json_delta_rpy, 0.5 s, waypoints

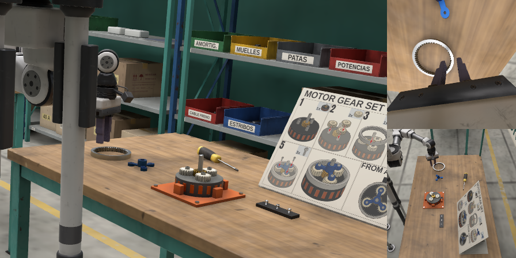R 566 38 62, -1 -1 -100, -100 -2 1, 26. Base. Camera -1023 -893 464, 91 37 -19, 39 -92 9

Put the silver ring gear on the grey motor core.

{"arm": {"position": {"x": 0.7, "y": 0.1, "z": -49.6}}, "base": {"forward": -0.1, "left": 0.0, "turn_left": 0.0}}
